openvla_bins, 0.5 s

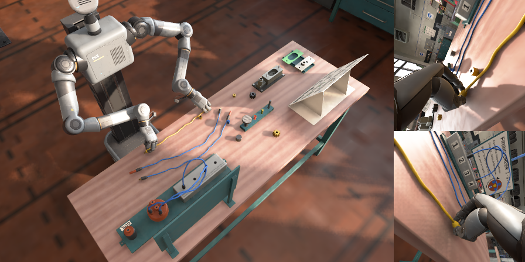R -263 100 1624, -23 82 52, 64 53 -55, 8, tips 14 30 124, 24 56 126, 6 54 124, -13 40 60. L 58 -130 1765, 45 31 84, -65 -53 55, 9, tips 14 -29 123, 24 -55 125, 6 -54 124, -13 -40 60. Base. Camera 2282, -3 -55 -83

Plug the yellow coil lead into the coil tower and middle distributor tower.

131 102 95 141 147 119 0 128 123 131 128 130 129 128 130 130 128 129 126 123 107 89 111 114 134 0 128 134 130 128 126 129 128 125 130 128 127 127 128 128 128
